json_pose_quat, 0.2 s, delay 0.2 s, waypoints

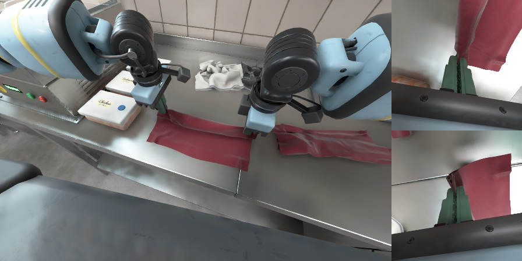R 454 -82 70, 14 -1 -99, -98 11 -14, 3. L 485 179 69, 14 -2 -99, -98 13 -14, 3. Base. Head 12 54. Camera 195 14 392, 57 12 -81, 20 -98 0
{"right": {"position": [0.454, -0.082, 0.070], "rotation": [0.050, -0.665, 0.744, -0.050], "gripper": 0.003}, "left": {"position": [0.485, 0.179, 0.069], "rotation": [0.047, -0.659, 0.749, -0.055], "gripper": 0.003}, "base": [0.000, 0.000, 0.000], "head": [0.202, 0.950]}

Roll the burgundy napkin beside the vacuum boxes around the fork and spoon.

{"right": {"position": [0.471, -0.083, 0.062], "rotation": [0.096, -0.660, 0.738, -0.101], "gripper": 0.001}, "left": {"position": [0.501, 0.178, 0.061], "rotation": [0.095, -0.654, 0.743, -0.110], "gripper": 0.000}}
